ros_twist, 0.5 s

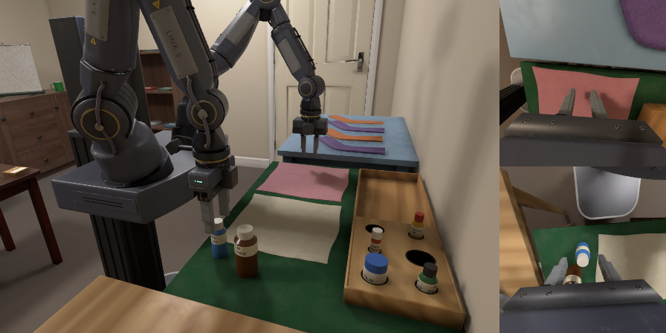R 297 -207 91, -1 0 -100, 0 100 0, 59. L 392 324 58, 0 0 -100, 100 -2 0, 28. Base. Camera 559 -694 418, -33 87 -37, 94 34 -4

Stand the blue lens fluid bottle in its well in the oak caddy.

right_twist: {linear: {x: 0.000, y: 0.001, z: -0.072}, angular: {x: 0.01, y: -0.01, z: 0.00}}
right_gripper: {position: 0.059}
left_twist: {linear: {x: 0.001, y: 0.000, z: 0.000}, angular: {x: 0.00, y: 0.00, z: 0.00}}
left_gripper: {position: 0.028}
cmd_vel: {linear: {x: 0.000, y: 0.000}, angular: {z: 0.000}}
